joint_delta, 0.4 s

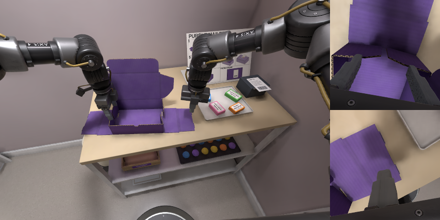R joints 109 15 -125 94 -60 17 2, 550 -158 922, -1 0 -100, -25 -97 0, 0. L joints 103 24 -114 90 -71 11 63, 570 209 921, 1 0 -100, 100 -5 1, 74. Torso joints 716. Base. Head -4 49. Camera 125 -6 1409, 66 -4 -75, -7 -100 0

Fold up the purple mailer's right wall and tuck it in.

R433523478445521460305500 L490495494481504507487501 T499 B500500500
